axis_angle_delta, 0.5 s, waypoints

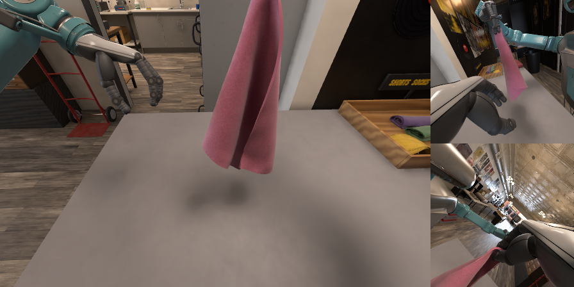R 470 -53 1288, -7 44 -90, -20 87 44, 0, tips 18 39 126, 22 51 126, 7 48 125. L 491 154 1113, -40 -26 -88, -29 95 -14, 40, tips 15 -19 124, 21 -74 126, 4 -75 125. Base. Head 0 43. Camera 185 0 1286, 73 0 -68, 0 -100 0

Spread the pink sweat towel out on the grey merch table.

right position: -3.2 1.5 0.0; rotation: -0.26 -0.02 0.97 10.3; gripper: 0.0; thumb: 0.1 3.6 -1.9; index: -0.3 -2.4 -1.3; middle: -0.3 -1.1 -0.7
left position: -0.1 1.3 0.3; rotation: 0.38 0.21 -0.90 11.4; gripper: 4.0; thumb: 0.0 0.0 0.0; index: 0.0 0.0 0.0; middle: 0.0 0.0 0.1
base: 0.0 0.1 0.0
head: -0.2 0.0
